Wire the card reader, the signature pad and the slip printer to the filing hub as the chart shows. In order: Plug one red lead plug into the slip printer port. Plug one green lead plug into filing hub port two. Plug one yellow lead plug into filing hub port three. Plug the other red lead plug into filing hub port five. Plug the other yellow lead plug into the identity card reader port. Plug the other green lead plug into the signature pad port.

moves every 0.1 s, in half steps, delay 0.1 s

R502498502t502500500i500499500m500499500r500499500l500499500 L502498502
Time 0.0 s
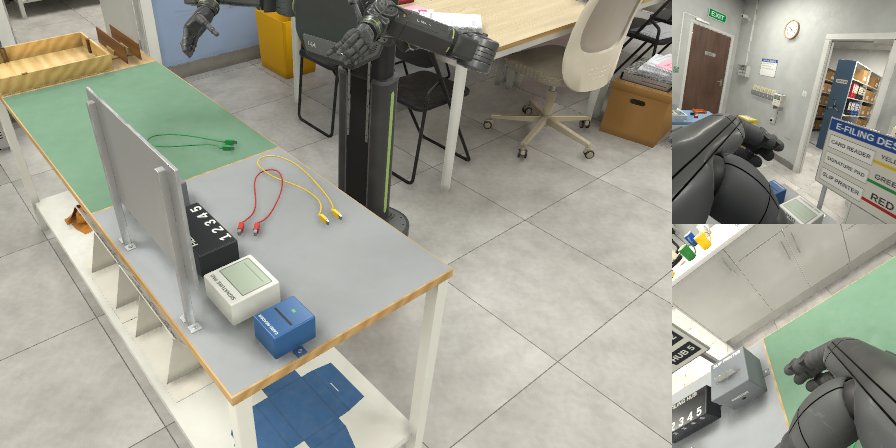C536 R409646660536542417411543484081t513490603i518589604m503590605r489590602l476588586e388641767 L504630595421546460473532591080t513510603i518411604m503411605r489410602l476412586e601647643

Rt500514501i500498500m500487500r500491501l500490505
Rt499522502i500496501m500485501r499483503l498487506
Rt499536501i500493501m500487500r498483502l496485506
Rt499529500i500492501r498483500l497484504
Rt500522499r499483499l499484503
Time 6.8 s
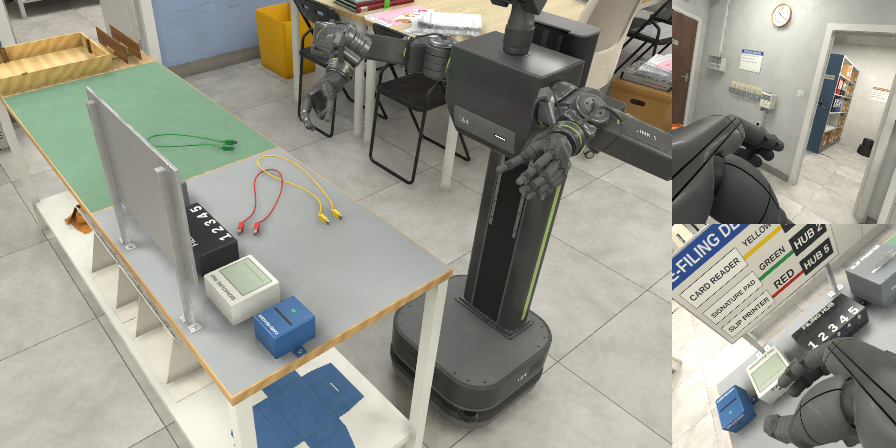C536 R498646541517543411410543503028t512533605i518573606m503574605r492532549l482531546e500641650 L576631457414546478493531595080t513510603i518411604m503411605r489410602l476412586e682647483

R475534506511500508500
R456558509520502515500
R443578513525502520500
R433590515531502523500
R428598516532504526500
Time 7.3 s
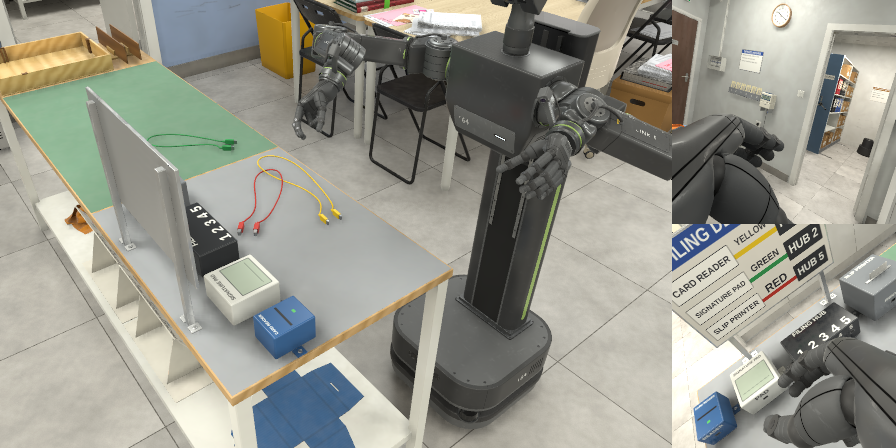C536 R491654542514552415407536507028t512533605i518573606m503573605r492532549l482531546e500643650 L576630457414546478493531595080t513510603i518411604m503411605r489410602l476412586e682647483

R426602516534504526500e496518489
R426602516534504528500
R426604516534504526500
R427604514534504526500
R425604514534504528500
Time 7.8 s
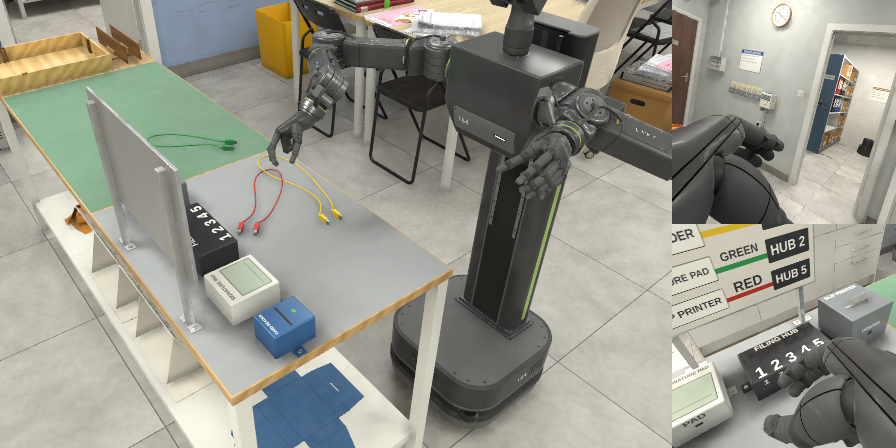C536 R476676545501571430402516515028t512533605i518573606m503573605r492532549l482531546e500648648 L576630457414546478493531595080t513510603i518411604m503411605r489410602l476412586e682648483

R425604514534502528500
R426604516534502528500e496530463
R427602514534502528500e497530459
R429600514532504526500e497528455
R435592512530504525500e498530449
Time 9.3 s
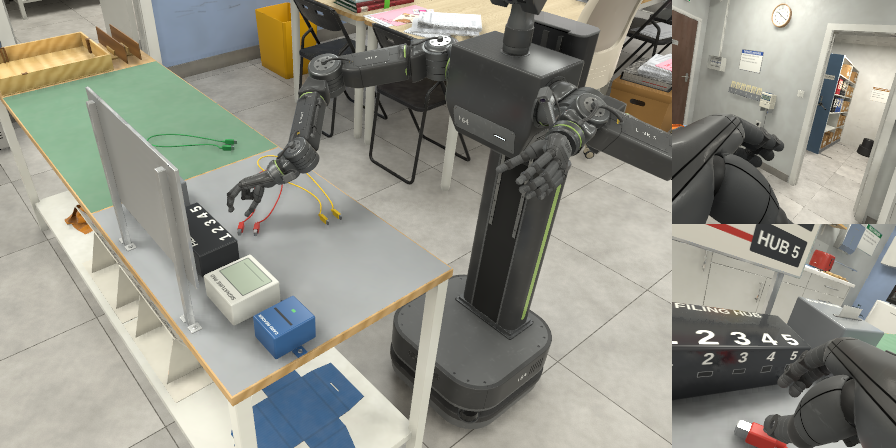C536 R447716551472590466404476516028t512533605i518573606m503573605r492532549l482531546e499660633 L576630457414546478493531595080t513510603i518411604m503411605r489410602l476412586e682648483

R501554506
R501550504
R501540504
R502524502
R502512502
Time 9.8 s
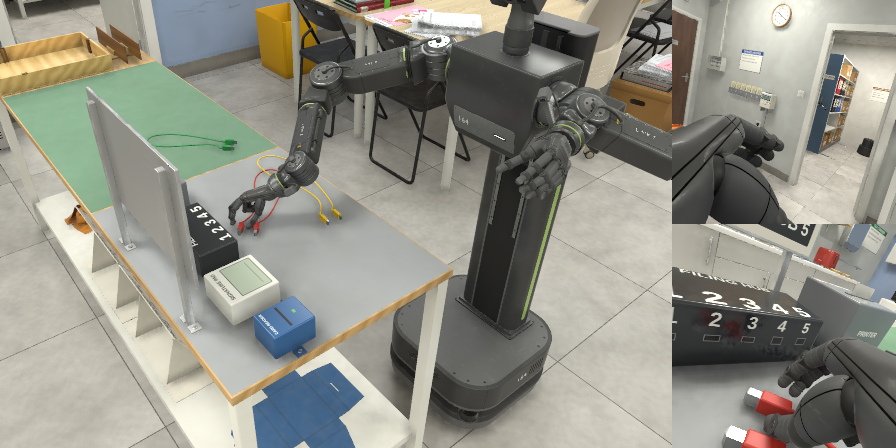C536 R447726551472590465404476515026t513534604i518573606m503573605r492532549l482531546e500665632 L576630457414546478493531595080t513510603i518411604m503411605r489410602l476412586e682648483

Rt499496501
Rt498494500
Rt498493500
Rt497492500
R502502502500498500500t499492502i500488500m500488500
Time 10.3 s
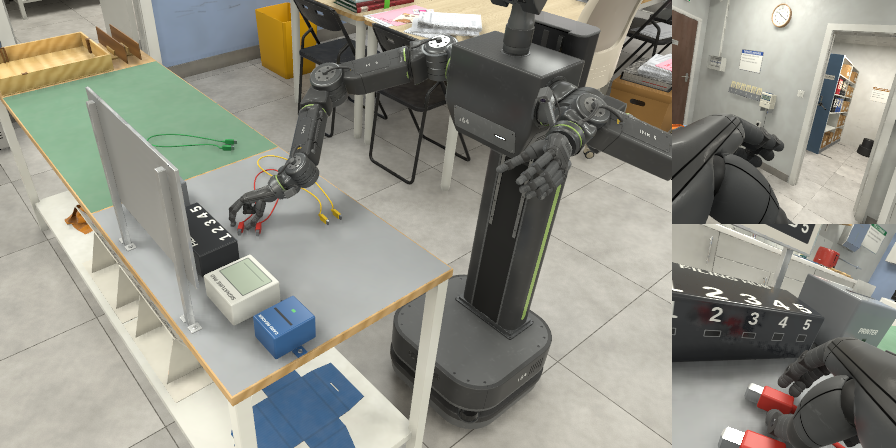C536 R447727551472590465404476515025t514536602i518573606m503573605r492532549l482531546e500666632 L576630457414546478493531595080t513510603i518411604m503411605r489410602l476412586e682647483

Rt501503500i500486500
Rt503511498i500486500
Rt502510497
Ri500494499m500495499
Ri500490498m500493499
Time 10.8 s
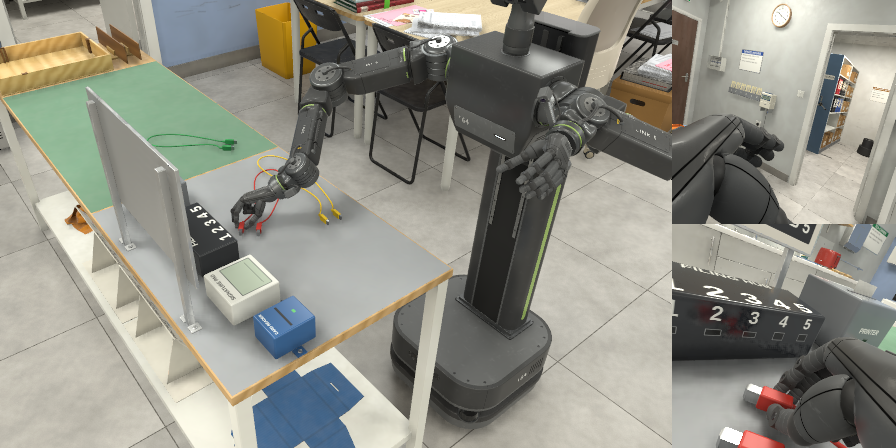C536 R447727551472589465404476514010t515540602i518562606m503563606r492532549l482531546e500666632 L576630457414546478493531595080t513510603i518411604m503411605r489410602l476412586e682647483

Rt500505498m500491498
Rt500506498i500491498m500490498
Rt500507497i499493498m499490498
Rt500509497i499494499
hold
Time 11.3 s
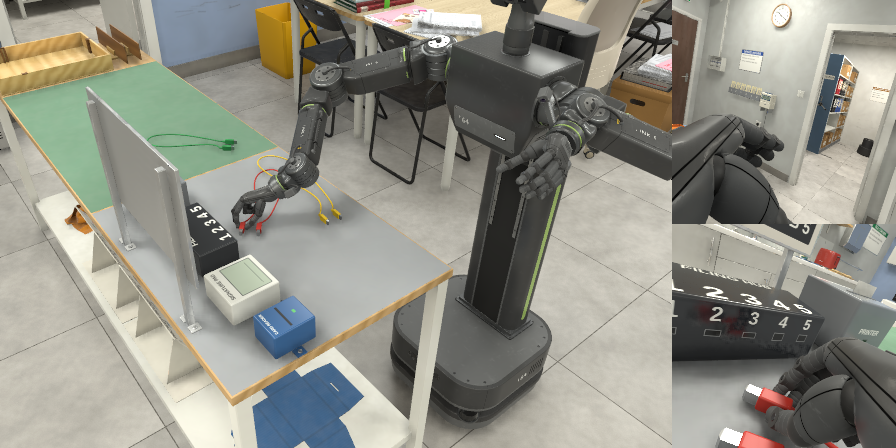C536 R447727551472589465404476514009t515538603i518559606m503560605r492532549l482531546e500666632 L576630457414546478493531595080t513510603i518411604m503411605r489410602l476412586e682647483

hold
hold
hold
R502484502498502498500e496486499
R503462505497502495500
R507442507492506488500
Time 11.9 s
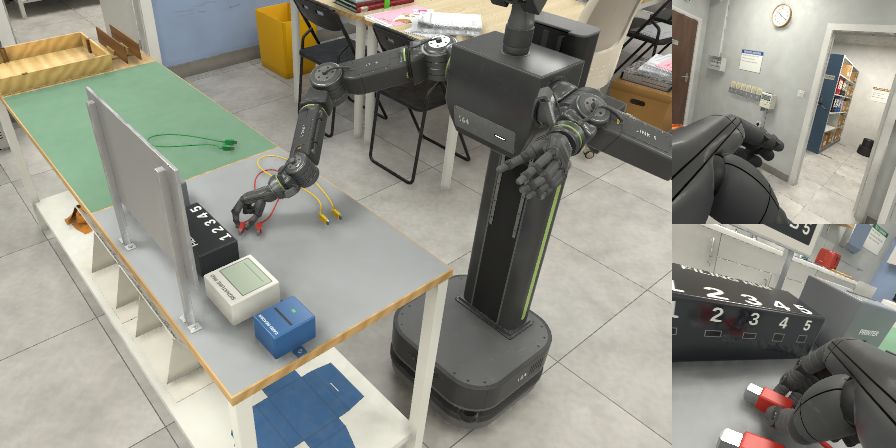C536 R448727551473590465404476514008t515538603i517560606m502559605r492532549l482531546e500666632 L576630457414546478493531595080t513510603i518411604m503411605r489410602l476412586e682647483

R512434514485510479500
R515440519480516472500
R515452521477518468500
R517464521475518467500
R517470521475516465500
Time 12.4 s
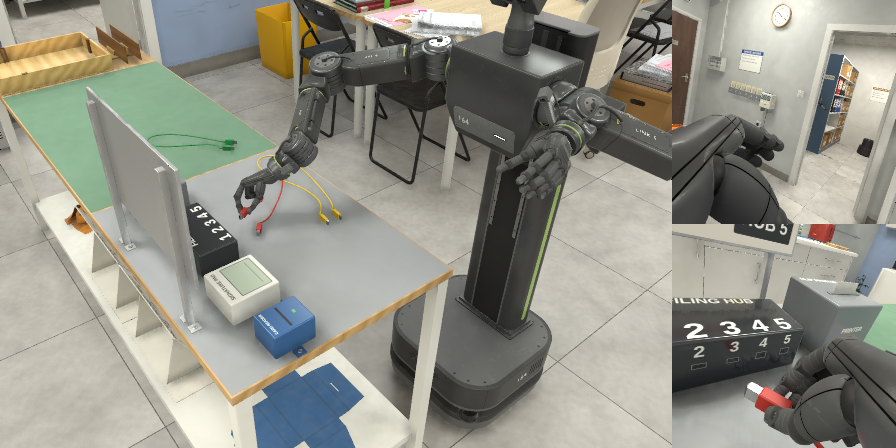C536 R450715553482589458403492524008t515538603i517560606m502558605r492532549l482531546e499660638 L576630458414546478493531595080t513510603i518411604m503411605r489410602l476412586e682648483

R519474521475516465500e503484533
R519476521475518465500m503506500e503484531
R518478523475518467500m504509500e505486533
R518482523475518465500t499509496m505510499
R518486523475518465500m503505500
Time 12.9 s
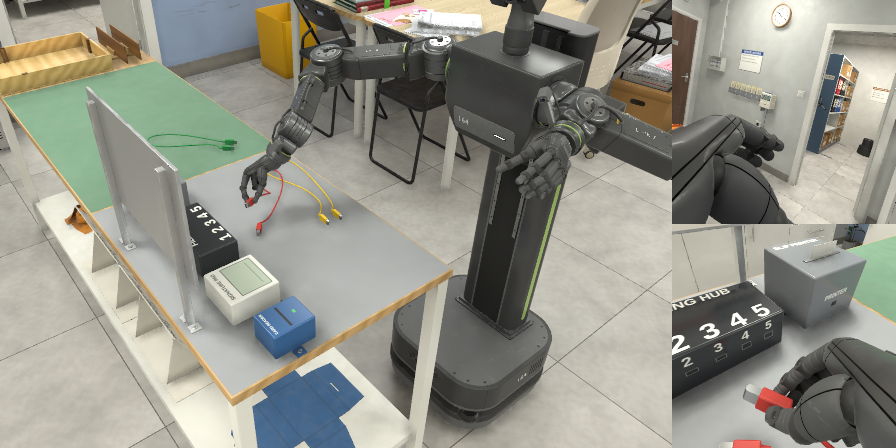C536 R454710557497582443408520535010t514539603i517560606m504563605r492532549l482531546e500657645 L576630457414546478493531595080t513510603i518411604m503411605r489410602l476412586e682648483

R519488521475518465500m499498500
R517492521477516468500t503506498m497494501
R515496519478514472500
R513498516484512477500
R512500512487508482500
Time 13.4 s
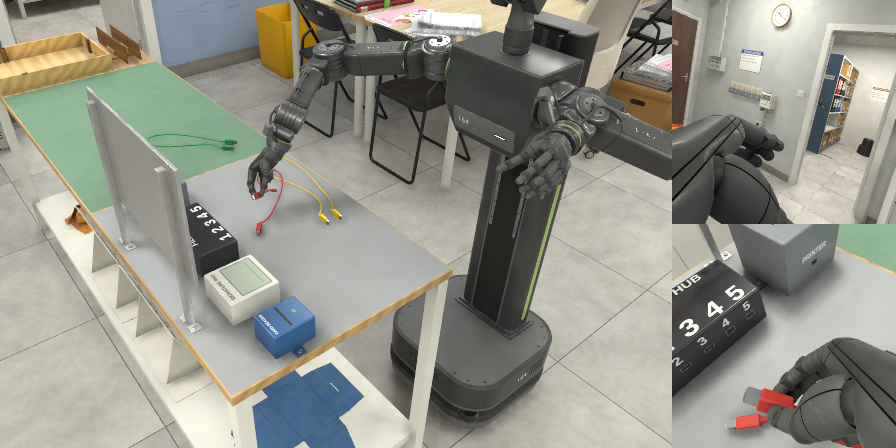C536 R458707561507571430421547540010t514540603i518561606m504563606r492532549l482531546e501657652 L576630458414546478493531595080t513510603i518411604m503411605r489410602l476412586e682648483

hold
hold
R502498502
hold
hold
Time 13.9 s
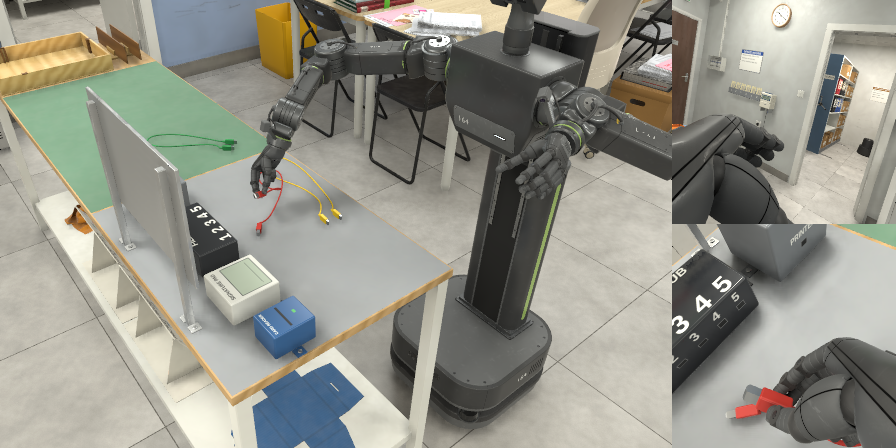C536 R459707562510566425427556539010t514539603i518561606m504563606r492532549l482531546e502657655 L576630457414546478493531595080t513510603i518411604m503411605r489410602l476412586e682647483

B503497500
B513490500
B526480500
B535473500
B538470500
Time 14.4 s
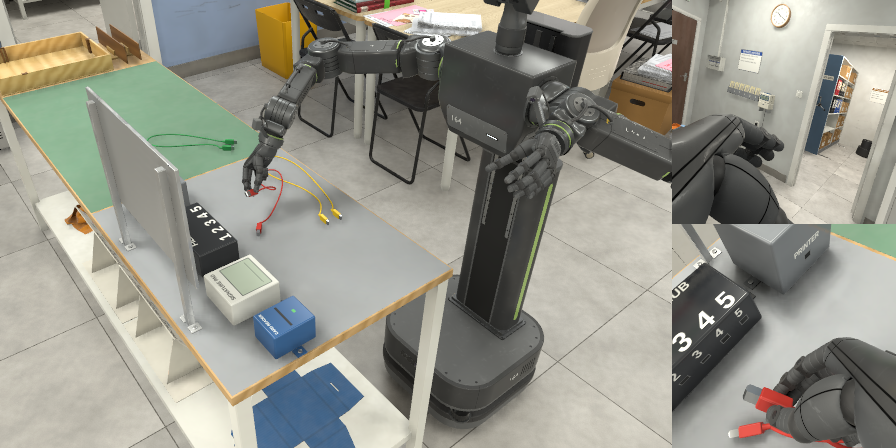C536 R451706562509566425426555539010t514539603i518561606m504563606r492532549l482531546e495657655 L569630457414546478492531595080t513510603i518411604m503411605r489410602l476412586e675647483

B534473501
B524481501
hold
hold
hold
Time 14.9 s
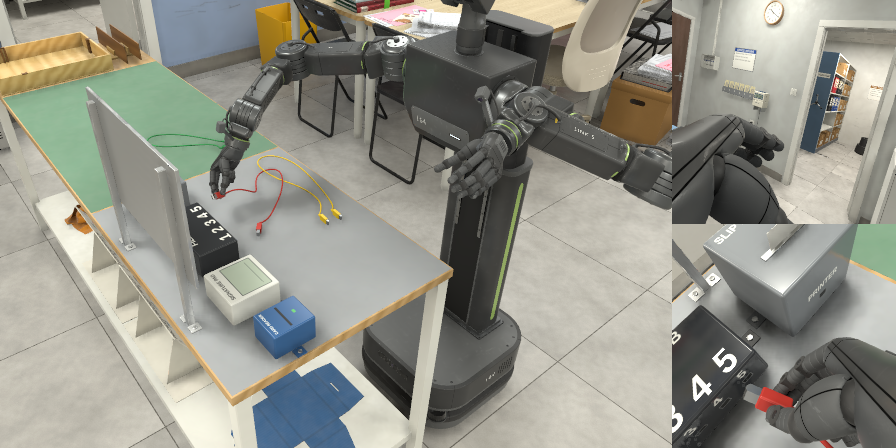C536 R433708562510566425427556539010t515539603i518561606m504563606r492532549l482531546e477657655 L550630458414546478492532595080t513510603i518411604m503411605r489410602l476412586e657648483

R502498500500502500500
hold
hold
hold
hold
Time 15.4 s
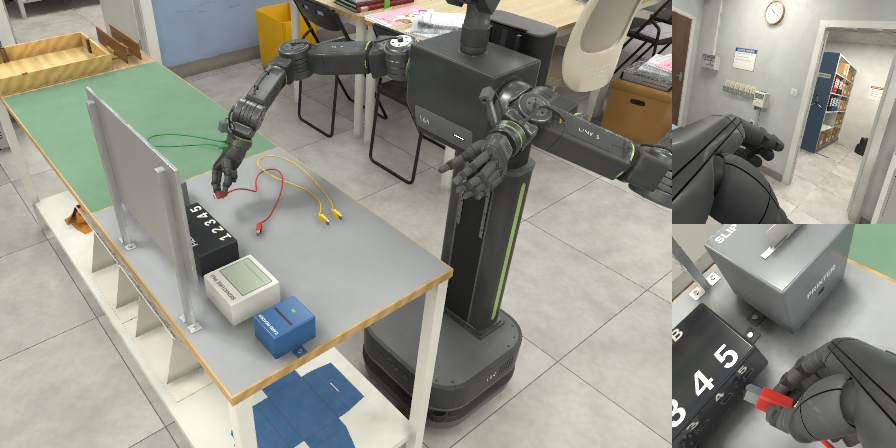C536 R434708562510566425427556540010t515539603i518561606m504563606r492532549l482531546e477657655 L551631457414546478493531595080t513510603i518411604m503411605r489410602l476412586e657647483

hold
hold
hold
hold
hold
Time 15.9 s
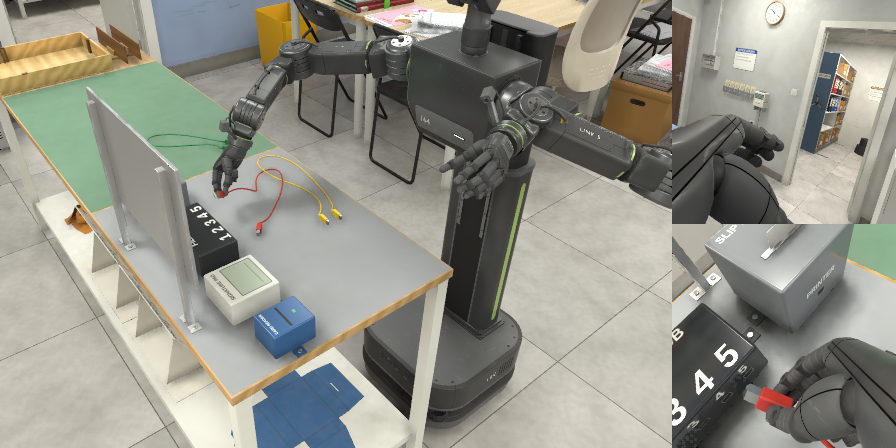C536 R434707562510566425427556540010t515539603i518561606m504563606r492532549l482531546e477657655 L552630458414546478492531595080t513510603i518411604m503411605r489410602l476412586e657647483

R505500507495504495500
R506504511490506488500
R511510518483512479500
R514516523478514472500
R518518523475518465500
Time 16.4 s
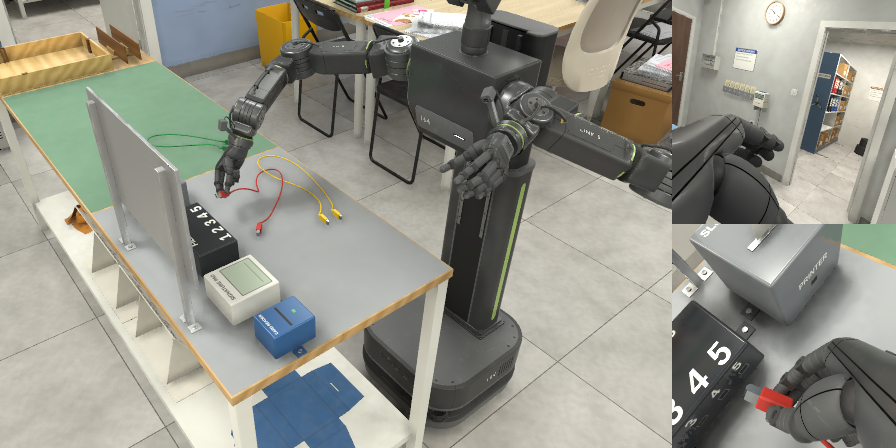C536 R436708564511560421433563539010t515539603i518561606m504563606r492532549l482531546e478657657 L552630458414546478492531595080t513510603i518411604m503411605r489410602l476412586e657647483

R519522521474518463500
R510530514473518465500
R497540504477518468500
R483544493484514477500
R476542484490508486500
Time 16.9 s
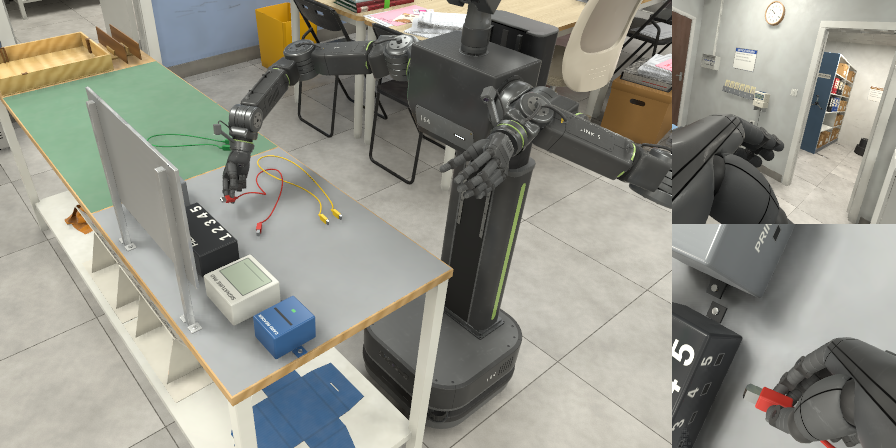C536 R437714566513542410457584533010t515539603i518561606m504563606r492532549l482531546e481660661 L552630458414546478492531595080t513510603i518411604m503411605r489410602l476412586e657647483

R482528487
R491514492
hold
hold
hold
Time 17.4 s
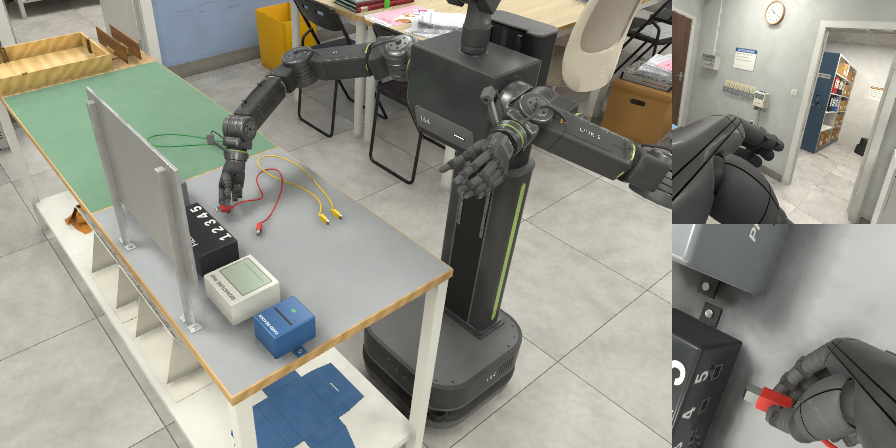C536 R434718564513539409461586531010t515539603i518561606m504563606r492532549l482531546e480663657 L552630458414546478492531595080t513510603i518411604m503411605r489410602l476412586e657647483

hold
R496500499501500494500
R491498494502500488500
R487498492503498484500
R486498489503498482500
R486498489505498483500
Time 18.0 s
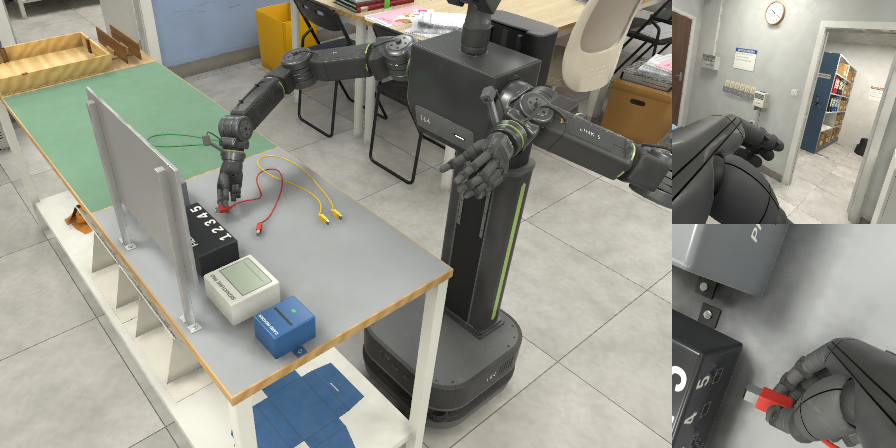C536 R433719563515539409465588532010t515539603i518561606m504563606r492532549l482531546e479664655 L552630458414546478492531595080t513510603i518411604m503411605r489410602l476412586e657647483

R486498489505498483500
R486498489505500483500
R486498489503500482500
R488498490503500484500
R489498490503498484500
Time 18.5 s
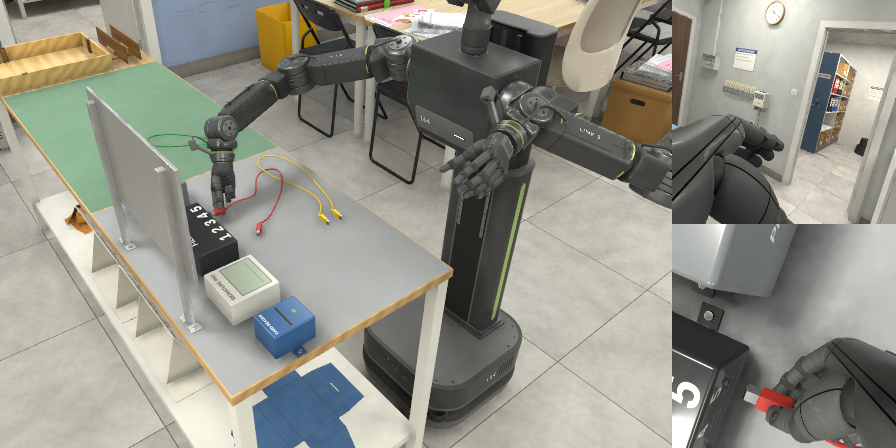C536 R430719561521540411477591535010t515539603i518561606m504563606r492532549l482531546e477665647 L552630458414546478492531595080t513510603i518411604m503411605r489410602l476412586e657647483

R493498495
hold
hold
hold
hold
R500498498502504500500
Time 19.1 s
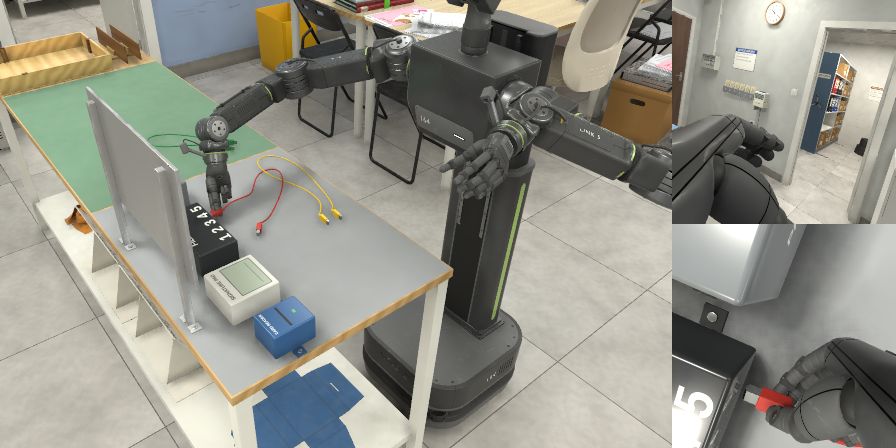C536 R428718559525539411483592536010t515539603i518561606m504563606r492532549l482531546e476665642 L552630458414546478492531595080t513510603i518411604m503411605r489410602l476412586e657648483

R497498493502506500500
R493498493
R491498492
R491498492
R491498492
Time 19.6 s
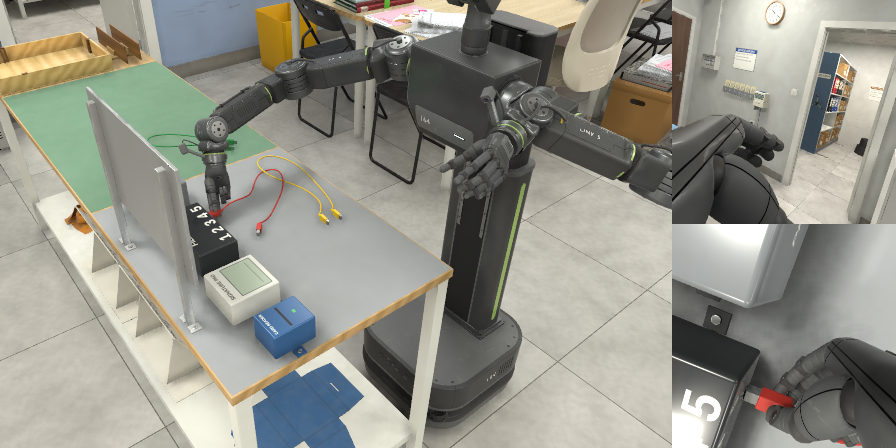C536 R427718558522540411484591537010t515539603i518561606m504563606r492532549l482531546e476665640 L552630458414546478492531595080t513510603i518411604m503411605r489410602l476412586e657648483

R491498492
R491498490
hold
hold
R502498500
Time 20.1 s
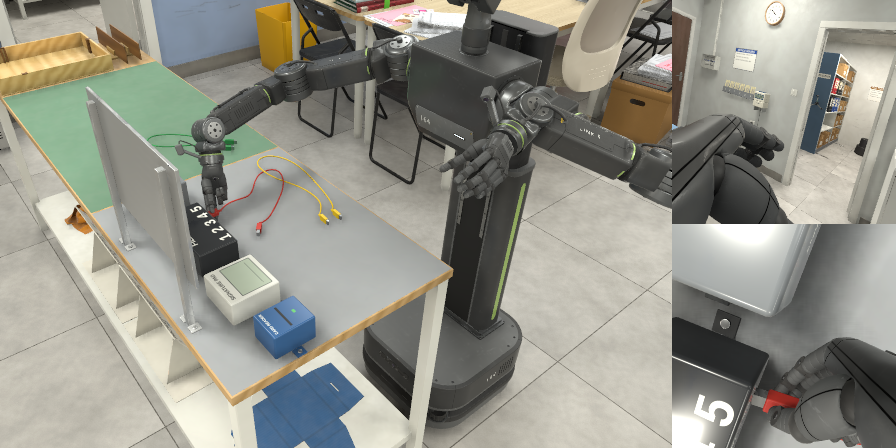C536 R426718557522540411484591537009t513540603i517561606m504563606r492532549l482531546e476666637 L552630458414546478492531595080t513510603i518411604m503411605r489410602l476412586e657647483

R504498503m499497499
Rt503506498m499495498
Rm499494497
Rm499493497
Ri500494499
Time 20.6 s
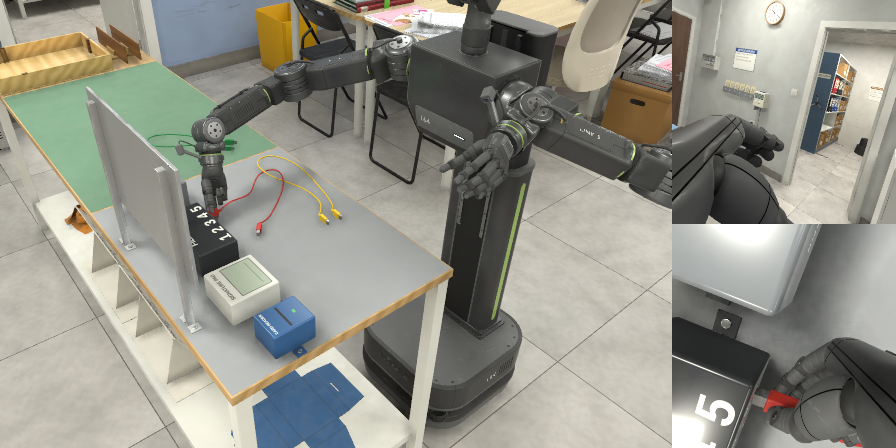C536 R426718557522540411484591537009t514539603i517560606m503561605r492532549l482531546e476666637 L552630458414546478492531595080t513510603i518411604m503411605r489410602l476412586e657647483

Rt502508497m500494498
hold
R502500500
hold
R500502498
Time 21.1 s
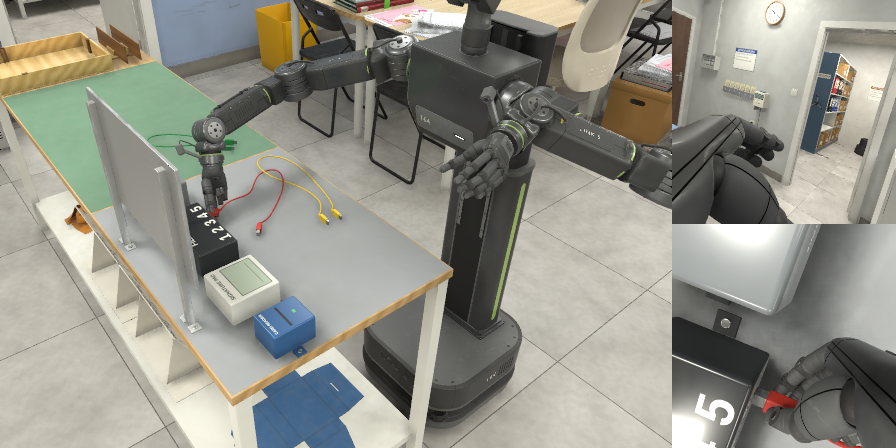C536 R426718557522540411484591537009t514538604i517559606m502560604r492532549l482531546e476666638 L552630458414546478492531595080t513510603i518411604m503411605r489410602l476412586e657647483

R497502495
R493500493
R489500492
R489500492
hold
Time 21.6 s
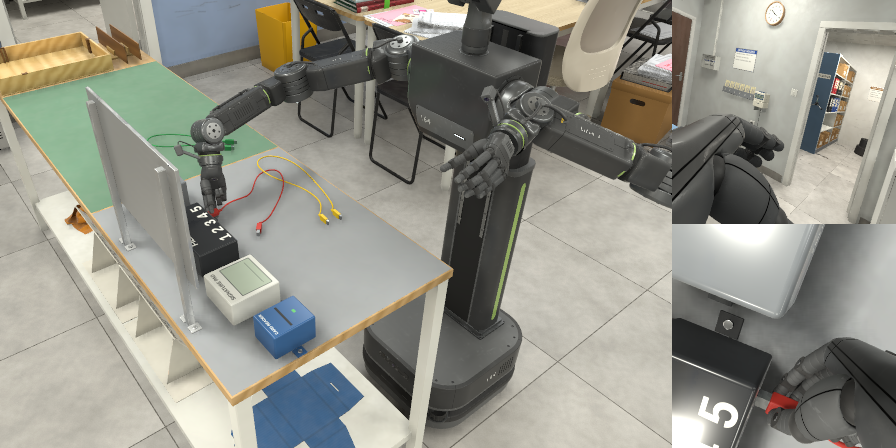C536 R425718556522540411484591537009t512538604i517559606m502560604r492532549l482531546e475666636 L552630458414546478492532595080t513510603i518411604m503411605r489410602l476412586e657647483

R498500498
R504500501
Re498492502
R504500501
hold
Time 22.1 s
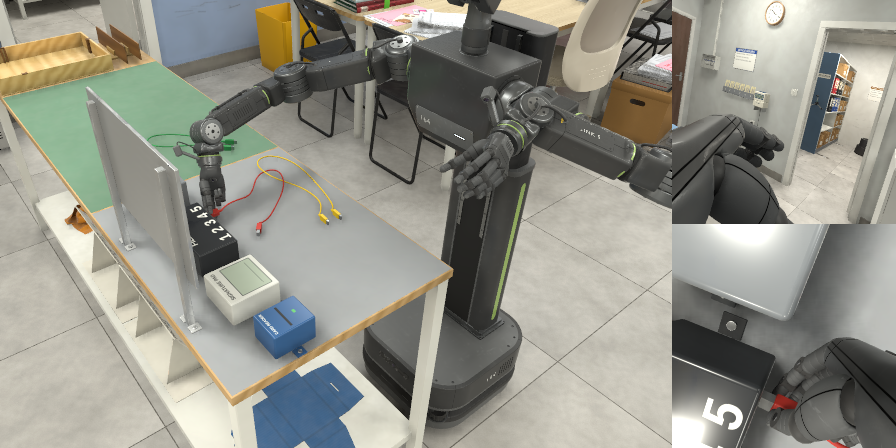C536 R425719556522540411484591537009t513538604i517559606m502559604r492532549l482531546e475666635 L552630458414546478492531595080t513510603i518411604m503411605r489410602l476412586e657647483

hold
hold
R507500505
R512500510
R516500513
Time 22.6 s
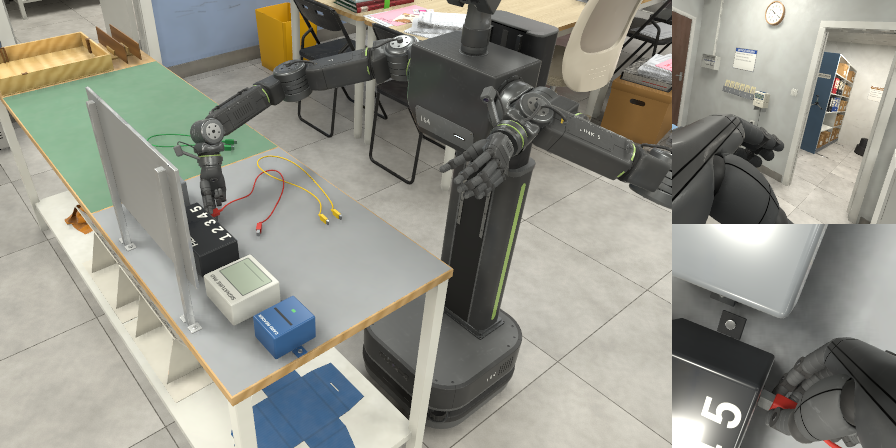C536 R425719556522540411484591537009t514538604i518559606m502559604r492532549l482531546e475665636 L552630457414546478492531595080t513510603i518411604m503411605r489410602l476412586e657647483

R518498513
hold
R509498508
R503498505
hold
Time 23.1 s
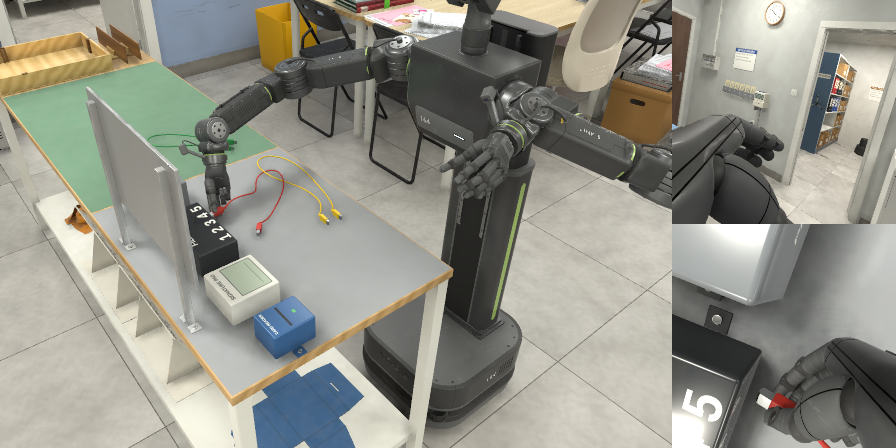C536 R428719558522540411484591537009t515538604i517559606m502558604r492532549l482531546e476665640 L552630458414546478492531595080t513510603i518411604m503411605r489410602l476412586e657648483

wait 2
R500498500497498504500
R500498500495496507500
R500500502492494511500
R500500502490494511500
R500500502490492512500
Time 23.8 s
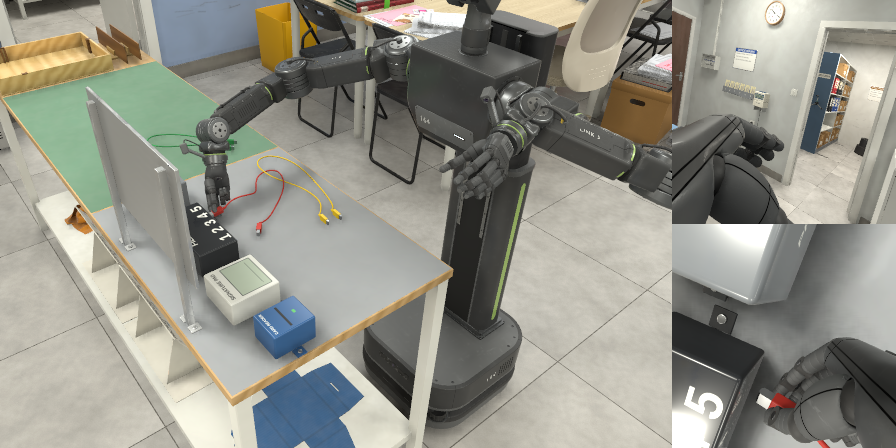C536 R427719558523538410479592534009t515538604i517559606m502558604r492532549l482531546e476665641 L552630458414546478492531595080t513510603i518411604m503411605r489410602l476412586e657648483

R498498500490492512500
R498498502492494513500
R500498502492494511500
hold
hold
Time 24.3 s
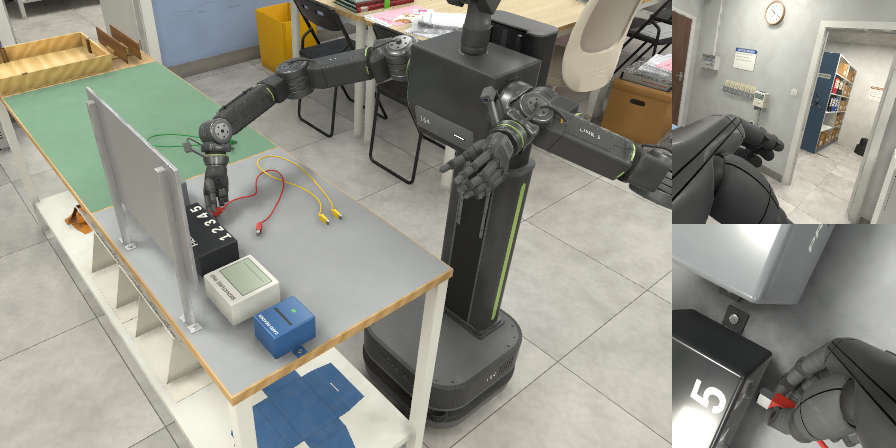C536 R427719558524535409470592527009t515538604i517560606m502558604r492532549l482531546e477666644 L552630458414546478492531595080t513510603i518411604m503411605r489410602l476412586e657648483

hold
R500500500
hold
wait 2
R498498500499500504500
R494498497497500506500
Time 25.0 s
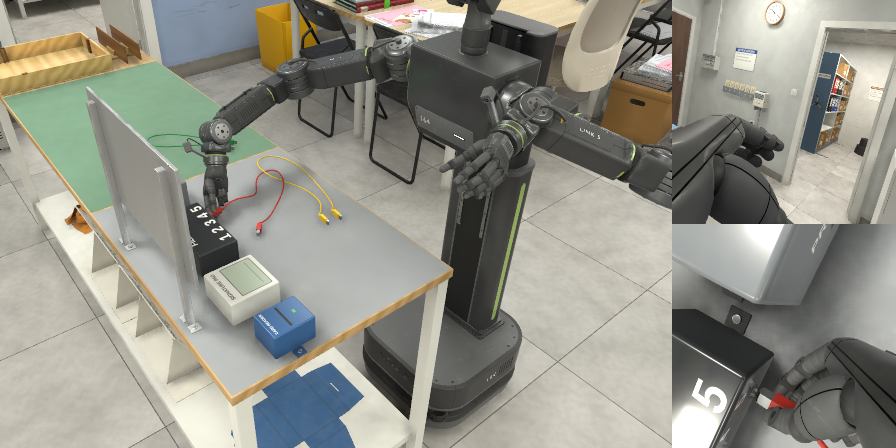C536 R427719558524534409469592526009t515538604i517560606m502558604r492532549l482531546e477667644 L552630458414546478492531595080t513510603i518411604m503411605r489410602l476412586e657648483

R493498495
R491500494
R493500495
hold
hold
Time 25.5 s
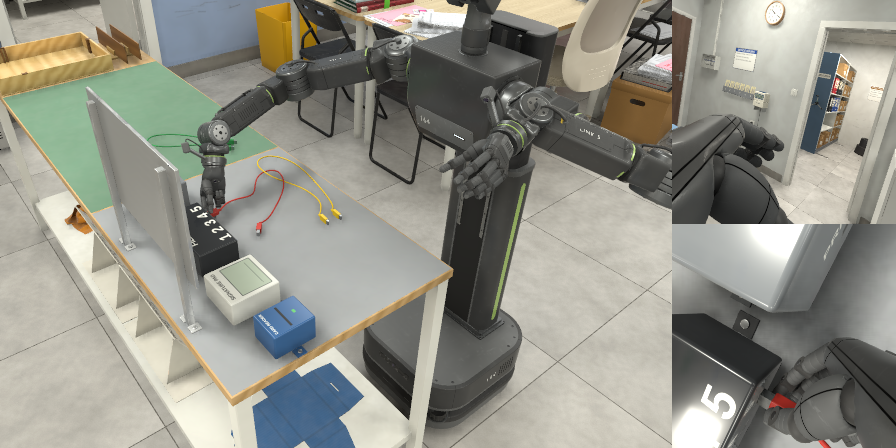C536 R425719556524533409467591525009t515537604i517559606m502558604r492532549l482531546e477667642 L552630458414546478492531595080t513510603i518411604m503411605r489410602l476412586e657648483

R500498500
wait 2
R496498497
R493498495
R491498490
R489496490
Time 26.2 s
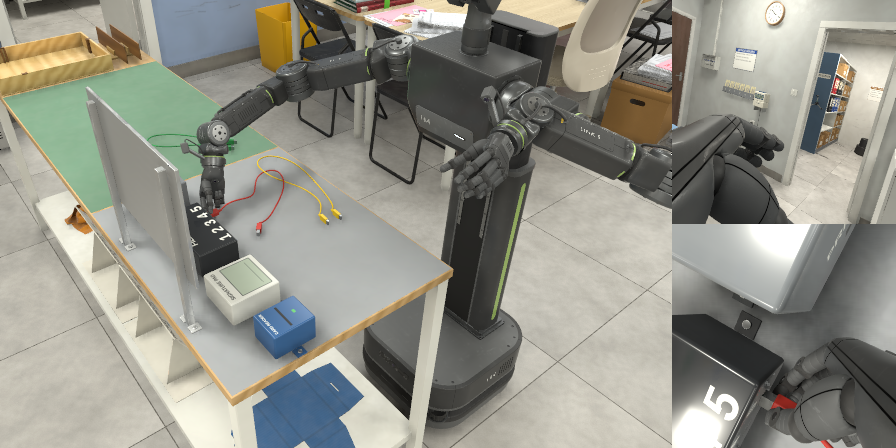C536 R424719556524534409467591525009t513538604i517559606m502558604r492532549l482531546e476667641 L552630458414546478492532595080t513510603i518411604m503411605r489410602l476412586e657647483

R491498490
Rm502504502
R498498500m503507503
R502498500m505508503
Rt502507497m502504502
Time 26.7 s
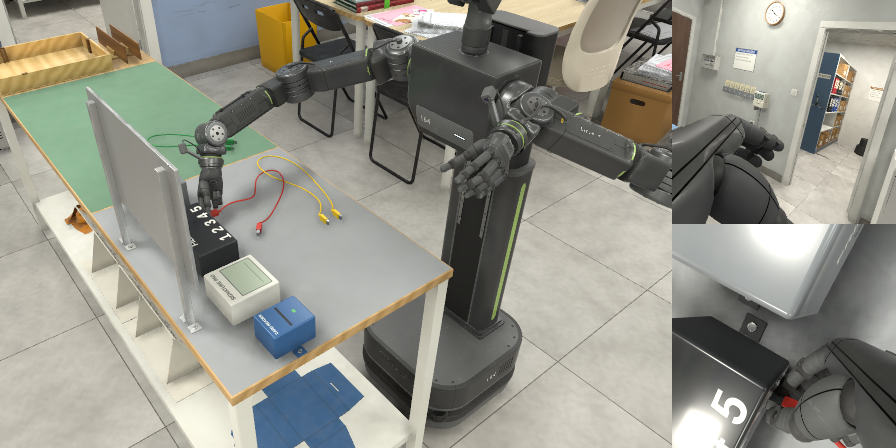C536 R423719555524534409467591525007t515540603i517557606m504563606r492532549l482531546e476667639 L552630458414546478492532595080t513510603i518411604m503411605r489410602l476412586e657647483

Rt500505499m499498500
R502498500m497496499
Rt500505498m498496498
Rt500506498
Rm499496498
